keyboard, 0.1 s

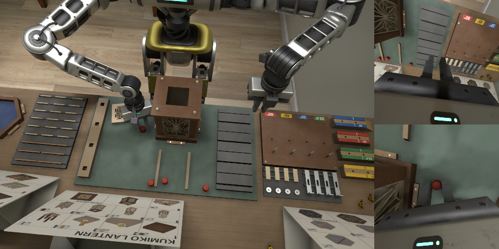R -151 895 434, 9 96 -25, -94 0 -34, 25. L 239 663 394, 0 100 0, 100 0 -8, 16. Base. Camera 1746, 2 89 45, 100 -3 0

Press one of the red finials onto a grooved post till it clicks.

R> x24
